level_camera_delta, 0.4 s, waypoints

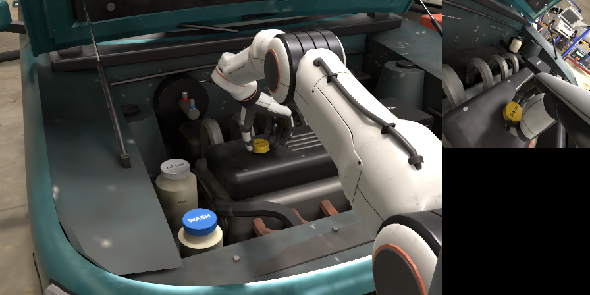R 101 583 1125, -3 100 9, 75 -4 66, 46, tips 24 32 176, 29 101 178, 6 98 177, -18 94 173, -40 97 155. Camera 1377, -1 47 88, 100 2 0

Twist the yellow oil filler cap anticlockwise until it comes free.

R501499501500448500486t499533491i500478495m500492498r500500500l500501500
